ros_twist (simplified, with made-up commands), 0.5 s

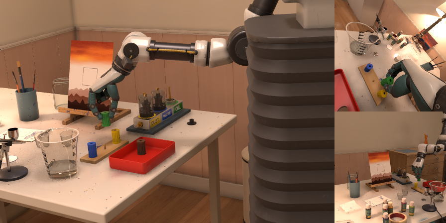R 552 -219 840, 0 0 -100, 100 7 0, 17, tips 15 30 124, 24 62 125, 6 62 126, -10 42 56, -22 41 51. Base. Camera 205 1306 1338, 10 -95 -31, -99 -9 -6

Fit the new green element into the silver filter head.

twist: {linear: {x: -0.058, y: -0.195, z: 0.086}, angular: {x: -0.01, y: -0.01, z: -0.39}}
gripper: {position: 0.001}
thumb: {thumb_x: -0.001, thumb_y: 0.004, thumb_z: -0.002}
index: {index_x: 0.000, index_y: -0.004, index_z: 0.000}
middle: {middle_x: 0.001, middle_y: -0.004, middle_z: -0.002}
ring: {ring_x: 0.000, ring_y: 0.000, ring_z: 0.000}
little: {little_x: -0.001, little_y: 0.002, little_z: -0.002}
cmd_vel: {linear: {x: 0.000, y: 0.000}, angular: {z: 0.000}}
